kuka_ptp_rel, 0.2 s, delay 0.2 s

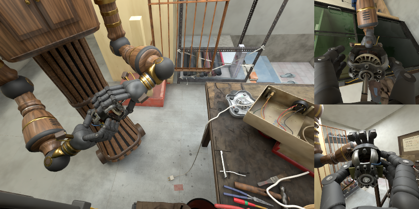R joints -8 -3 83 111 -90 -12, 393 -1 965, 10 92 39, 99 -7 -8, 58, tips 0 -39 144, 23 37 146, 0 37 146, -23 37 147. L joints -4 0 108 -107 100 105, 392 16 976, -10 -94 -31, -2 32 -95, 106, tips 0 63 145, 23 -60 147, 0 -61 147, -23 -60 147. Torso joints 842. Camera 746 -14 1370, -53 33 -78, 61 79 -8

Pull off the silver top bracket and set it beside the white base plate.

R: PTP_REL {A1 0.01, A2 0.03, A3 -0.01, A4 0.05, A5 -0.01, A6 0.00}
R: GRIP(42.5)
L: PTP_REL {A1 0.78, A2 0.94, A3 0.51, A4 -0.54, A5 0.53, A6 -1.38}
